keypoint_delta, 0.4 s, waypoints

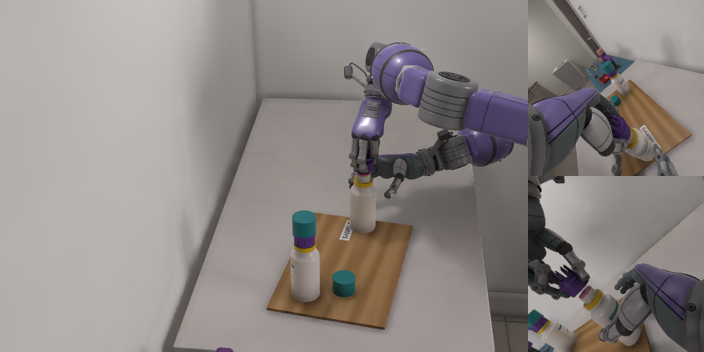R 198 966 1571, -60 24 -77, -79 0 61, 77, tips 15 1 124, 21 93 125, 4 93 125, -12 93 122. L 177 883 1544, 0 100 0, 37 0 93, 32, tips 15 -22 124, 25 -69 125, 6 -69 125, -11 -43 56. Base. Camera 1063, -2 51 86, 100 4 0

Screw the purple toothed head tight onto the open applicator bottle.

R473514467490501507511501491t500508500i500493500m500493500r500492500 L500519500495501487506501514t501481495i498511497m500509497r500500500 B500500500
